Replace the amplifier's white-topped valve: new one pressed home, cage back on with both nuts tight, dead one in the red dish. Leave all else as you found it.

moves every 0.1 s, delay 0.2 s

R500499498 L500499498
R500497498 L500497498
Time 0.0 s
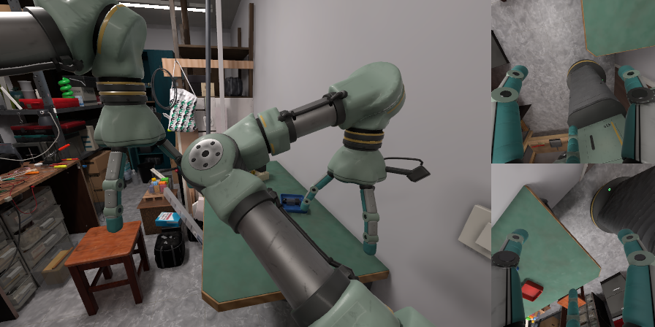C521 R552559332500600500413500450142t500418647i571541647m429541647e490528321 L456540324500600500586500550142t500582647i571459647m429459647e422503266 E470520

R500493498e499496500 L500493498e501496502
R500486499e499489500 L500486498e500489502
R500478499e499482501 L500479498e500481502
R500471499e499476500 L500472498e501475501
R500466498e499471498 L499467498e504471500
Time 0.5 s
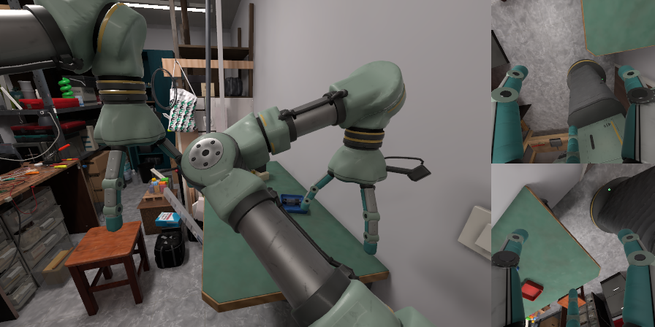C521 R552557332500600500413500450142t500418647i571541647m429541647e490525321 L456538324500600500587500550142t500582647i571459647m429459647e422500266 E470520

R500467498e499471498 L499467498e504471501
R499469498e499473499 L500469498e503473501
R499471498e499475500 L500471498e501475502
R499471499e499475500 L500472499e501474502
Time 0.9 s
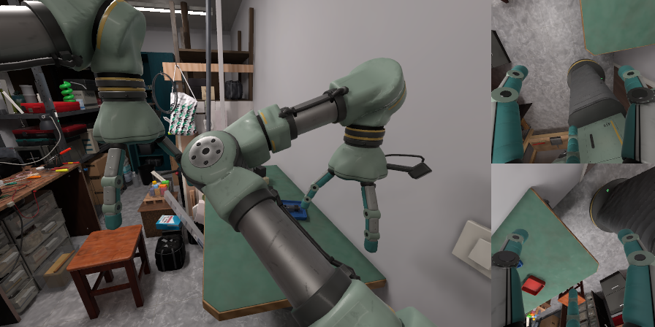C521 R549557336500600500413500450142t500418647i571541647m429541647e486525324 L453539328500600500586500550142t500582647i571459647m429459647e420501270 E470520

R500471499e499474500 L500471499e501474502
R500470499e499473500 L500471498e501473502
R500470498e499473500 L500470498e501473502
R500470498e499474500 L500471498e500473502
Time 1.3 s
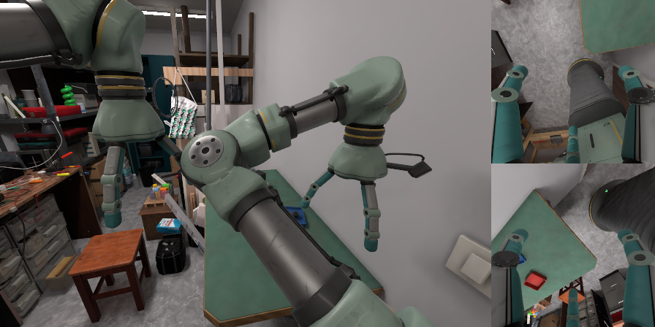C520 R550556333500600500414500449142t500418647i571541647m429541647e488525320 L454537323500600500586500552142t500582647i571459647m429459647e422500264 E470520

R500471498e499475501 L499472498e500473502
R500471498e499474500 L499471498e500473502
R500471499e499474501 L499471498e500474502
R500471499e499474500 L500471498e500473502
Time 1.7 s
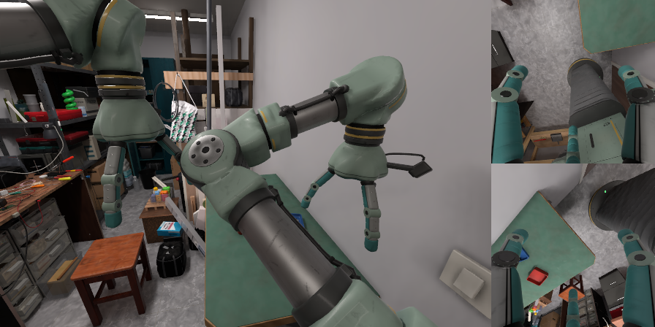C520 R551554331500600500413500450142t500418647i571541647m429541647e489522320 L455536324500600500586500550142t500582647i571459647m429459647e422498265 E470520

R500470498e499474500 L500471498e500473502
R500472498e498476501 L500473498e499474502
R500477498e498480503 L500477498e496477503
R499484498e498487503 L500484498e496484503
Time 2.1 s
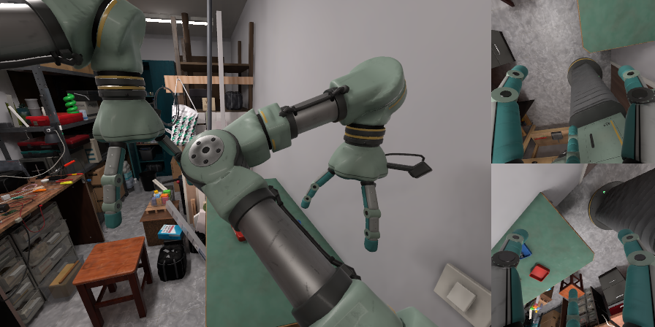C521 R550556328500600500414500450142t500418647i571541647m429541647e488525316 L454537320500600500586500551142t500582647i571459647m429459647e422500261 E470520

hold
hold
hold
hold
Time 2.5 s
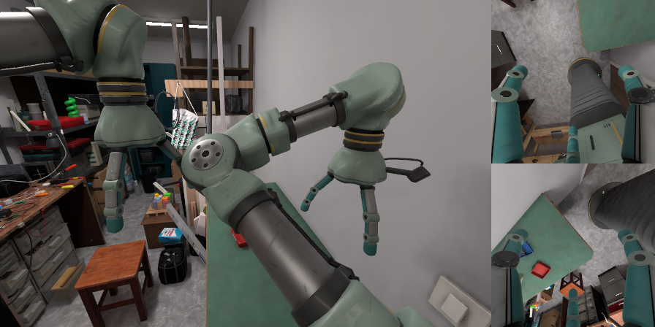C521 R550559332500600500414500449142t500418647i571541647m429541647e488528321 L455541324500600500586500551142t500582647i571459647m429459647e421503266 E470520

hold
hold
hold
B501501499
B505504495
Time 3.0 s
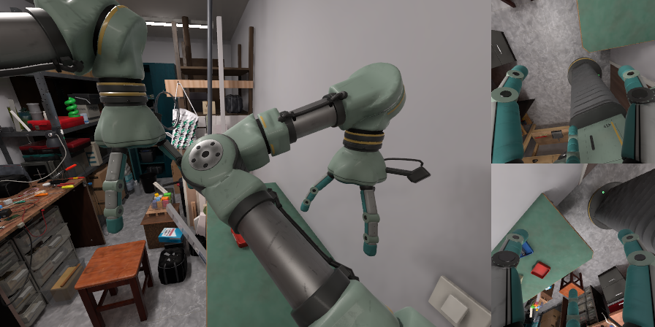C521 R550560332500600500414500450142t500418647i571541647m429541647e488528321 L455541324500600500586500551142t500582647i571459647m429459647e421503265 E470520

B509507491
B513510486
R497498500 B517513483
B522516478
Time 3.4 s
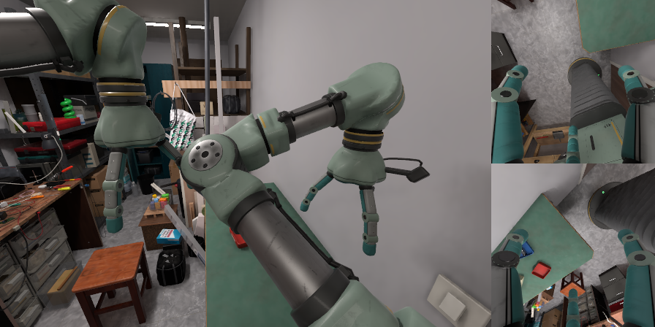C520 R551561334500600500414500450142t500418647i571541647m429541647e488530322 L455542325500600500586500551142t500582647i571459647m429459647e421504267 E470520

B526519474
B530522470
B533524467
B537527463
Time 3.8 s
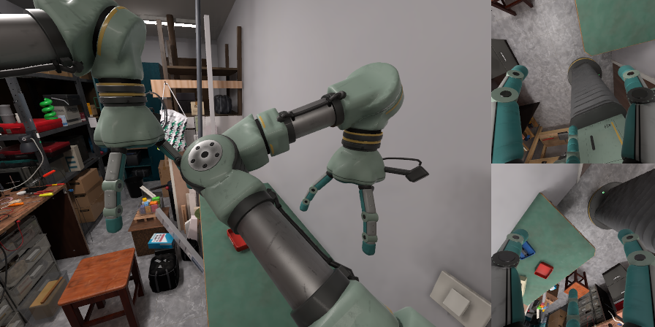C520 R548557332500600500413500451142t500418647i571541647m429541647e484526322 L451538326500600500587500549142t500582647i571459647m429459647e416501269 E470520

B540529460
B544532457
B547533454
B550535451
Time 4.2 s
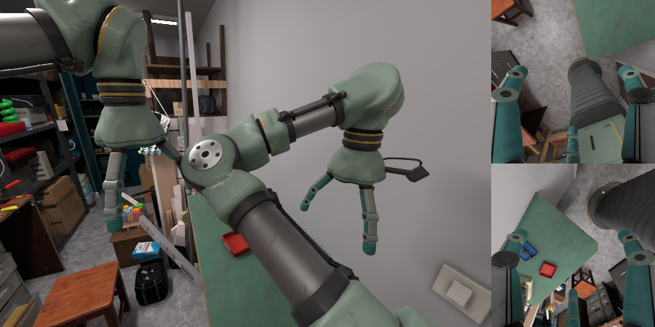C521 R551560330500600500412500453142t500418647i571541647m429541647e487529321 L454541325500600500588500547142t500582647i571459647m429459647e418504269 E470520

B552536448
B554538446
B556540444
B558541443
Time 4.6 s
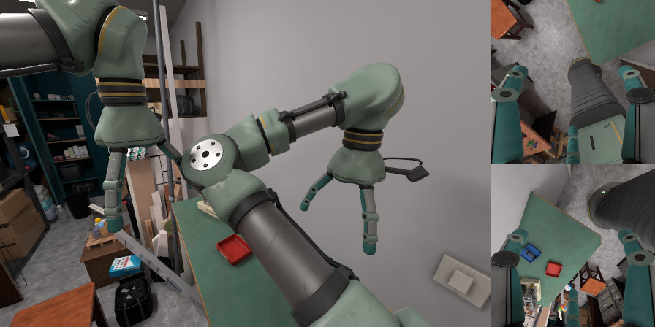C521 R553559335500600500413500451142t500418647i571541647m429541647e492528324 L457540328500600500587500549142t500582647i571459647m429459647e425503268 E470520

B559541441
B561542440
B561543440
B562543439
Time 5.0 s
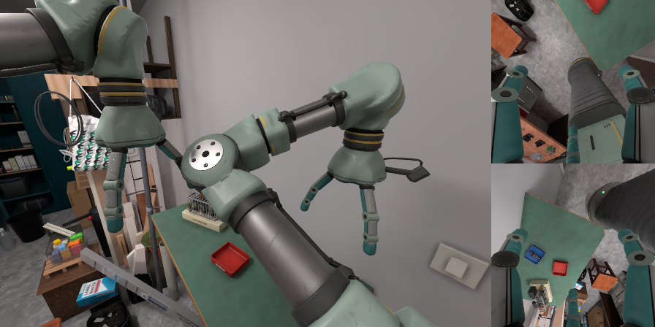C520 R550559333500600500413500451142t500418647i571541647m429541647e489528321 L454541326500600500587500549142t500582647i571459647m429459647e422503266 E470520

B562542439
B562543439
B561543440
B560542441
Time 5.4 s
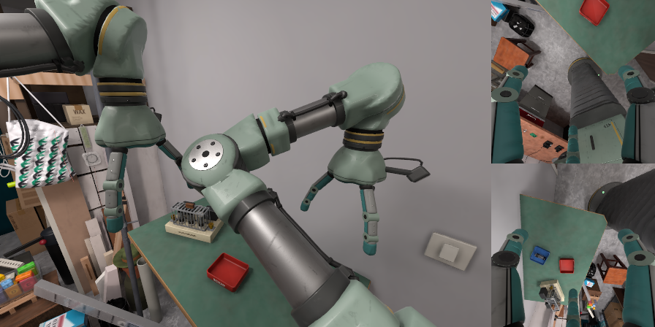C520 R553559333500600500413500452142t500418647i571541647m429541647e492528322 L457541327500600500587500549142t500582647i571459647m429459647e424503266 E470520

B559541442
B558540443
B556539445
B554537447
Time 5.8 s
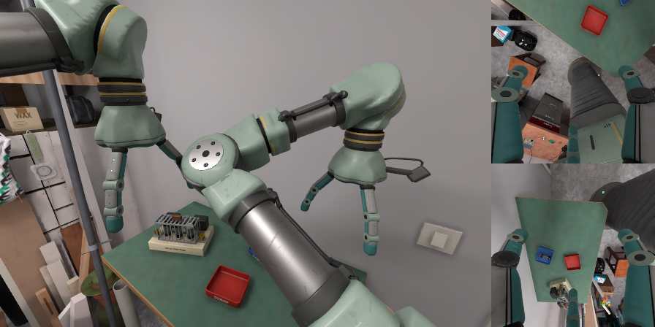C521 R550559333500600500412500452142t500418647i571541647m429541647e489528322 L454541327500600500588500548142t500582647i571459647m429459647e421503267 E470520

B551536449
B549535451
B546533454
B543530458
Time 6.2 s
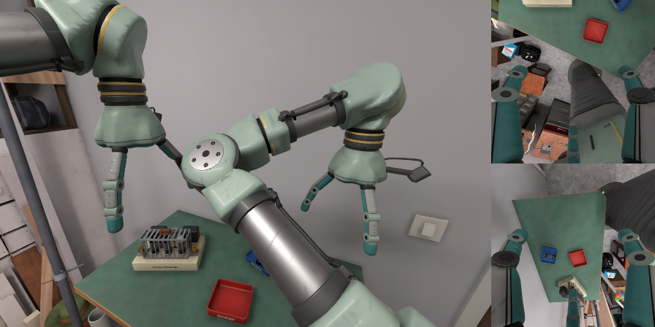C520 R555559332500600500413500450142t500418647i571541647m429541647e493528320 L459541324500600500587500550142t500582647i571459647m429459647e427503264 E470520

B539528461
B535526464
B532524467
B528521472
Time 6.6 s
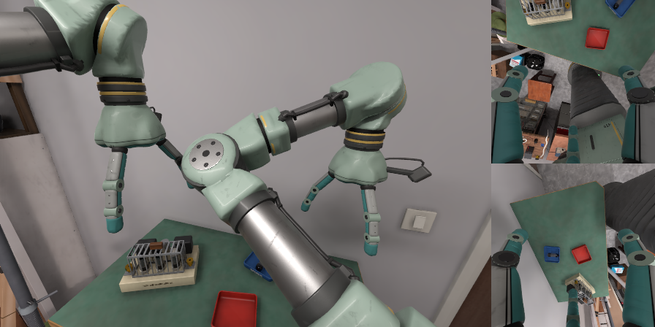C521 R549561332500600500413500451142t500418647i571541647m429541647e488530321 L453543326500600500587500549142t500582647i571459647m429459647e420505266 E470520

B525518476
B520515480
B516512483
B512509488
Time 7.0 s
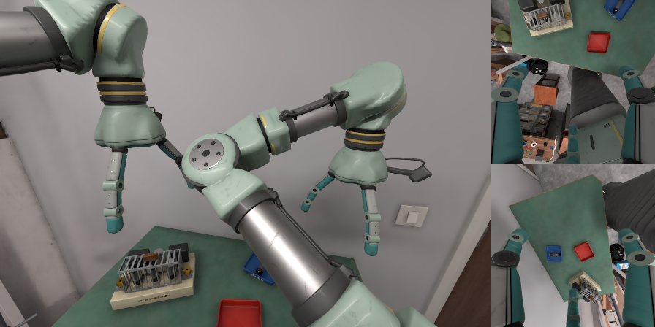C521 R551560331500600500413500450142t500418647i571541647m429541647e489529320 L455542324500600500586500550142t500582647i571459647m429459647e422504264 E470520

B508506492
hold
hold
B501501499
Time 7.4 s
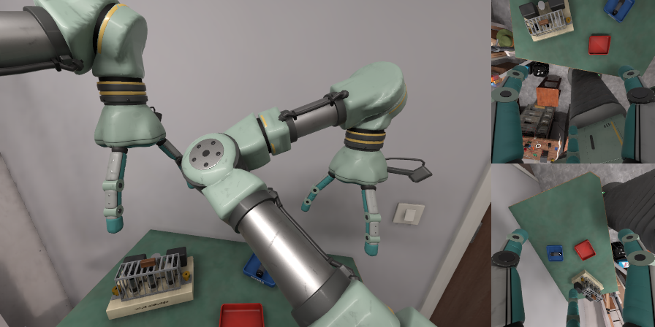C521 R553564327500600500413500450142t500418647i571541647m429541647e491533316 L457546319500600500586500550142t500582647i571459647m429459647e423508261 E470520

hold
B503502497
B504502497
B505503495
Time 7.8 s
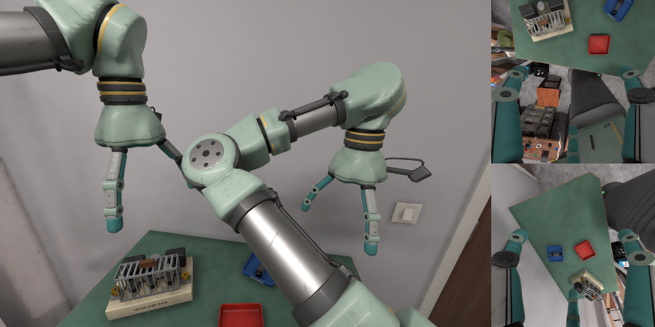C521 R552564328500600500414500450142t500418647i571541647m429541647e490533317 L457546319500600500586500551142t500582647i571459647m429459647e422508262 E470520

B505504495
B505505494
B506505494
B506505493
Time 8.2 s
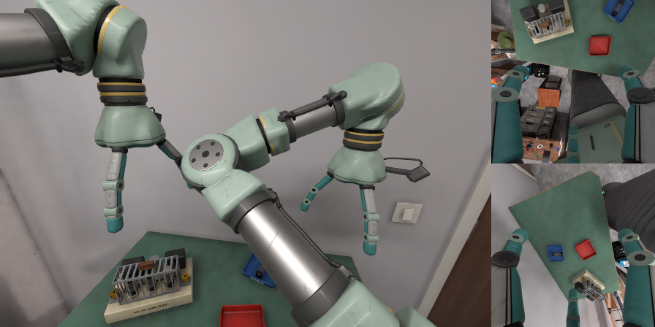C521 R553564327500600500414500450142t500418647i571541647m429541647e490533316 L457546320500600500586500551142t500582647i571459647m429459647e423508261 E470520

B507505493
B508506492
B509506492
B509507491
